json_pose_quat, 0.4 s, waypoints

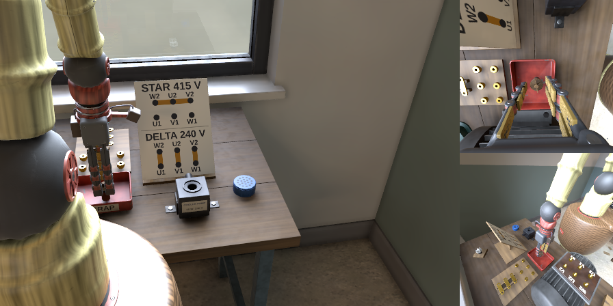R 423 188 61, 0 0 -100, -84 -55 0, 44. Base. Camera -241 -322 718, 77 25 -58, 34 -94 5
{"arm": {"position": [0.423, 0.188, 0.061], "rotation": [0.001, -0.879, 0.476, 0.000], "gripper": 0.044}, "base": [0.000, 0.000, 0.000]}

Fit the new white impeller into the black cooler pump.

{"arm": {"position": [0.426, 0.190, 0.088]}}
